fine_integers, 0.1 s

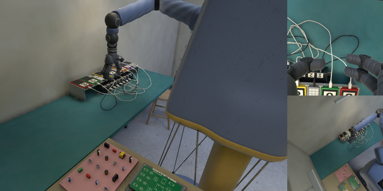R 649 -98 186, 1 3 -100, 2 100 3, 40, tips 0 -32 158, 15 31 160, -15 31 160. Base. Camera -7 686 629, 40 -77 -49, -87 -49 5
64914,-9824,18635,262,31299,459,4021,0,-3197,15829,1517,3056,16008,-1517,3092,15996,0,0,0

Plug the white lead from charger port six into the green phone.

61052,-9558,19424,253,31433,206,4009,0,-3215,15870,1517,3151,16009,-1517,3077,16004,-1,-1,-2
